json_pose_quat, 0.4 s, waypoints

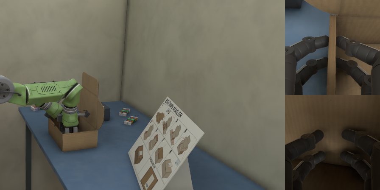R 521 -20 22, 5 26 -96, -1 -97 -26, 25, tips 18 -20 147, 18 21 147, -18 20 146, -18 -19 147. L 585 125 47, 79 1 -62, 0 -100 0, 5, tips 19 10 142, 18 -11 142, -18 -11 142, -18 9 141. Base. Camera 89 -1362 603, 50 83 -25, 87 -49 9
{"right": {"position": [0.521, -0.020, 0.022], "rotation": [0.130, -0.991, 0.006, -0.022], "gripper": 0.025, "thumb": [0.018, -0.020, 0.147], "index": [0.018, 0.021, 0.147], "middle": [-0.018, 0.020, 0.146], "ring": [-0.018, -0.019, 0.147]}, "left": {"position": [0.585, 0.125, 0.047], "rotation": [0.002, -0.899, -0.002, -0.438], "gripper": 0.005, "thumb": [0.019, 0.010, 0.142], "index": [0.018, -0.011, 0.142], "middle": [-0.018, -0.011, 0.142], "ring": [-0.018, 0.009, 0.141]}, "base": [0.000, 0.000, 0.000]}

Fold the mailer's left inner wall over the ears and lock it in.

{"right": {"position": [0.517, -0.024, 0.004], "rotation": [0.130, -0.991, 0.005, -0.016], "gripper": 0.039, "index": [0.018, 0.036, 0.150], "middle": [-0.018, 0.052, 0.150], "ring": [-0.018, -0.020, 0.147]}, "left": {"position": [0.585, 0.125, 0.013], "rotation": [0.003, -0.904, -0.003, -0.428], "gripper": 0.000, "thumb": [0.019, 0.010, 0.143], "index": [0.018, -0.006, 0.141], "middle": [-0.018, -0.003, 0.140], "ring": [-0.018, 0.004, 0.140]}, "base": [0.000, 0.000, -0.001]}
